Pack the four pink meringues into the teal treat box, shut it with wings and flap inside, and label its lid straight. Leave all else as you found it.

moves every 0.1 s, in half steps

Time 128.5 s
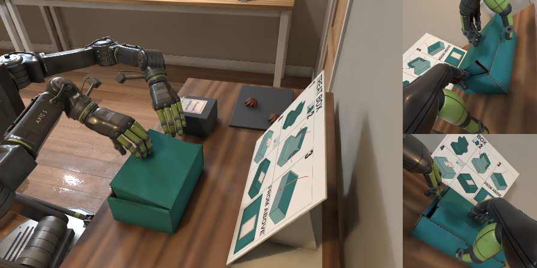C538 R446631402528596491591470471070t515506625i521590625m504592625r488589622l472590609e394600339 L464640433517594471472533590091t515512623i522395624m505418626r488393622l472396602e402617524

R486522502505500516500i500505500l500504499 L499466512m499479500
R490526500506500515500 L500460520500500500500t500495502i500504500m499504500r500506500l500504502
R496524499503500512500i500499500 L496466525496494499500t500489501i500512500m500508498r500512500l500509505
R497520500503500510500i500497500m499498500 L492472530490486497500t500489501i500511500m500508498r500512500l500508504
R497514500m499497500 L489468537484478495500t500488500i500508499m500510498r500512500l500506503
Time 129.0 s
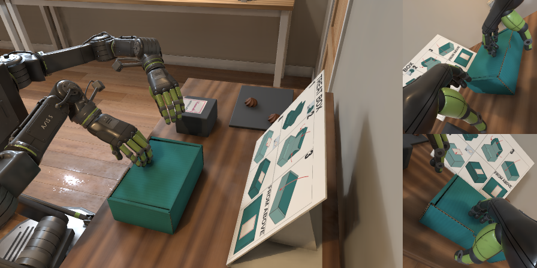C538 R444637402518598495594482470076t515503625i521592625m504596625r488591622l472592608e394603338 L464632439520592467466538586078t515503624i521407625m504413625r488405622l472404606e400614529

R498500499i500498500m499496500 L489464544481474495500i500510500m500512500r500512500l501508503e459490554
R498484499502500504500m500495500 L488462546479472494500i500513500m500512500r500512500l501508503
R501466498502500507500t500505499i500493500m500493500r500495500l500495501 L488462546479472494500t500497498i500512500m500511500r500512500l500510502
R501450498503500512500t500511500i500487500m501488500r500489500l500488501 L486466547479472494500t500490500i500511500m500505500r500512500l500513500
R501446498503500515500t500511500i500487500m500488500r500489500l500487501 L486470547479472494500t500488500i500512500m500505500r500512500
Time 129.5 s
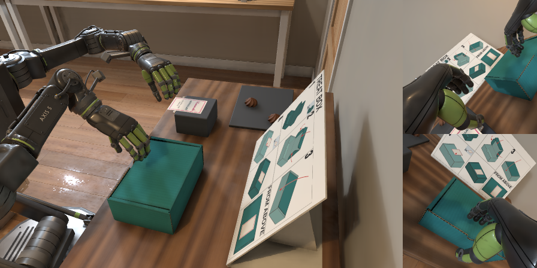C538 R444630402510599497595489470059t515510624i521582625m504585625r488584622l472583609e394600339 L462622452535583457448555565049t515490625i521424625m504430625r488424622l473420610e387613544

R501452498505500514500t500512500i500488500m500488500r500489500l500489500 L485484546479472494500t500488500i500507500r500505500l500509499
R500466497504500511500t500510500i500488500m500488500r500488500l500489500 L483498545479472494500t500489500i500506500r500505500
R500480497t500509500i500488500m500488500r500488500l500489500 L482512544479472494500t500497500i500501500r500503500l500506500
Rt500509500i500488500m500488500r500487499l500489500 L479522544478472493500t500492499i500507499m500503499
Rt500510500i500489500m500488500r500487500l500489500 L477534543479472494500t500496500i500501500m499500500
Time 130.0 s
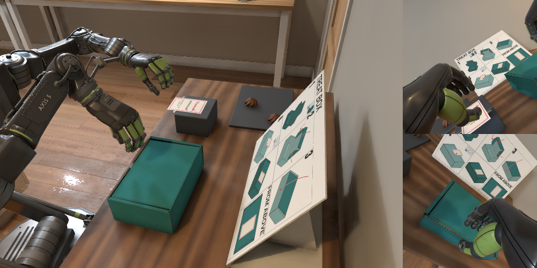C538 R444624402504600499595496470026t515525625i521564625m504567625r488566622l472566610e394597340 L457624465552572453438569537030t515478624i521433625m504433625r488431622l473429609e372617554

Rt500511500i500495500m500490500r500494500l501494500 L478538541479474494500t500490498i500505499m500502499
Rt500509500i500496500m500495500r500495500l501496500 L483532532484478495500t501481495i499509498m500504499
Rt500504500m500497500 L486522522488484496500t500500501i500498500m500499500
Rt500502499i500498500 L493510510t500506502
Rt501509497i500494498m500496499
